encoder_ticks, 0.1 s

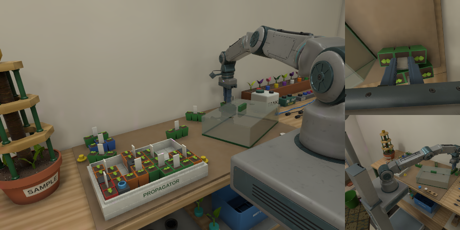R joints 29 76 18 34 -19 71 -97, 719 -292 858, 0 -1 -100, 98 -19 0, 19. Torso joints 557. Camera -148 527 1206, 83 -45 -34, -50 -86 -7
2375,2917,2251,2439,1832,2851,946,19,557

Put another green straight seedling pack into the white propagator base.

2375,2910,2251,2440,1833,2856,946,17,557
